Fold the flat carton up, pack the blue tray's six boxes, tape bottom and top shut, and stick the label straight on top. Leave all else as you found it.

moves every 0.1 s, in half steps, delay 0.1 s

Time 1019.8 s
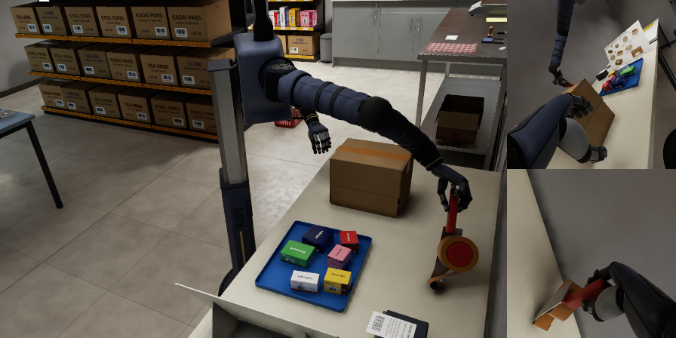C529 R635701518487579440598500478016t516531624i524562625m507563625r490543556l478541551e568614509 L549718661509588454483547587070t515496624i521410625m504411625r487410622l472409608e497646752

hold
hold
hold
R500496500
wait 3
R509518524502500499500t501525491i497484494m498486493
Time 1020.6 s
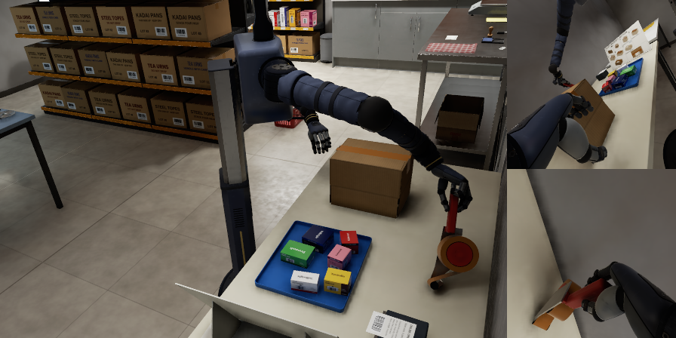C529 R635701518487579440598500478016t517531624i524562625m507563625r490543556l478541551e568614509 L549718661509588454483547587070t515496624i521410625m504411625r487410622l472409608e497646752

R517540547506500498500t500522493i498486495m498488494
R519552557508500497500t501520493i498487495m499489494e535526545
R517552553508500497500t504519494i498489496m500490495
R515556548509500497500t506518494i498491496
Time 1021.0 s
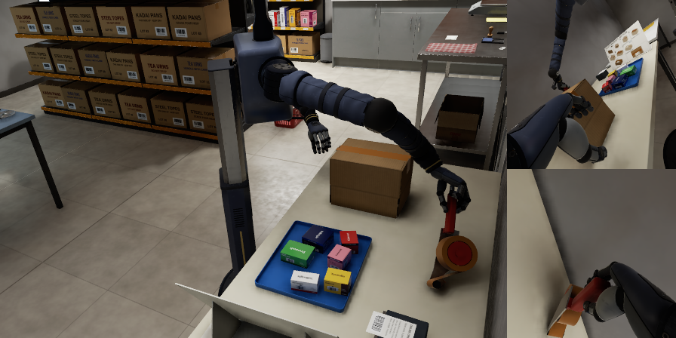C529 R638709527487582444598500478016t512531624i524561625m505564625r490543556l478541551e573618515 L549718661509588454483547587070t515496624i521410625m504411625r487410622l472409608e497646752

R514560544513500495500t507518495i498491497m500490496
R514562539515500495500t508517495
R513564536515500495500
R512566532515500495500i498491497
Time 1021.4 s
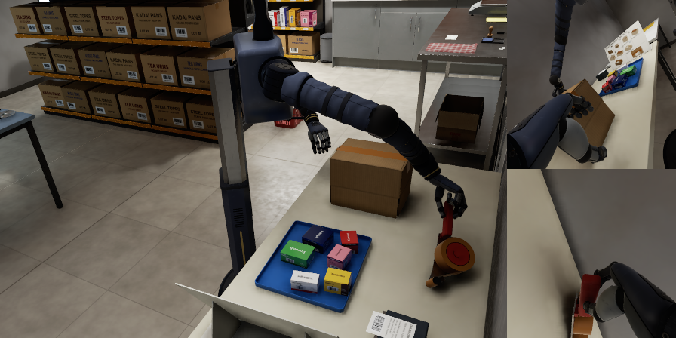C529 R642725538489587453598500478018t512530624i524561625m506564625r490543556l478541551e577629525 L549718661509588454483547587070t515496624i521410625m504411625r487410622l472409608e497646752

R510566528513500495500e503538533
R506558523513500495500t507517495m500491496e505534530
R504550518511500496500
R504544511509500497500m500493497
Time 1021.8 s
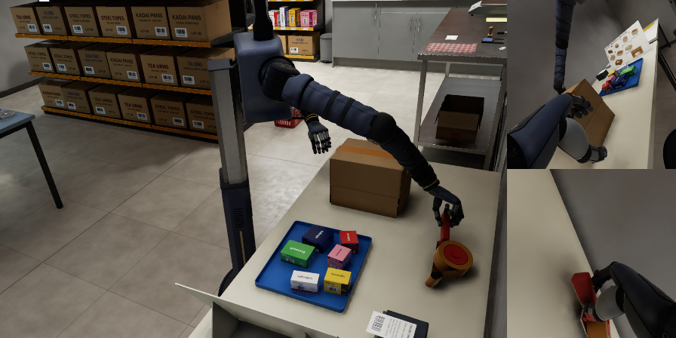C529 R644738543491591461598500478018t515530625i524562626m506563623r490543556l478541551e578637532 L549718661509588454483547587070t515496624i521410625m504411625r487410622l472409608e497646752

R503540509508500497500
R503540508508500497500
R503538508508500497500t502518494m499495499
R502524506
